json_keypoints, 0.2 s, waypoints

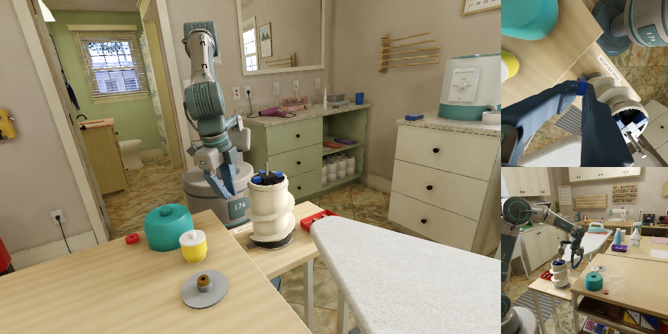R 446 -259 196, -6 18 -98, -23 95 19, 12. Camera 947 -611 481, -71 62 -34, 68 73 -9
{"arm": {"points": [452.5, -280.5, 314.0, 449.4, -274.5, 193.1, 441.9, -243.8, 199.1]}}

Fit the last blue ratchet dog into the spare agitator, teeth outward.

{"arm": {"points": [475.9, -232.5, 344.5, 475.1, -232.0, 223.7, 475.6, -204.2, 227.1]}}
